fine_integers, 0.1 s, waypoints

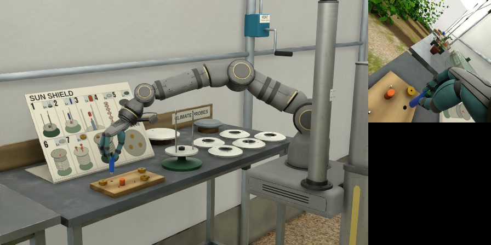R 436 510 938, 2 14 -99, 13 98 14, 8, tips 13 26 104, 18 49 105, 3 46 105. Base. Camera -687 1350 1355, 68 -70 -22, -72 -70 0
43577,50977,93755,2102,31172,2256,844,1291,2629,10428,1788,4899,10542,290,4569,10451,0,0,0

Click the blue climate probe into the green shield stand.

39768,45121,103070,1074,31347,-1623,0,1387,4171,9908,1692,3869,10102,348,4205,10291,50,-69,-1
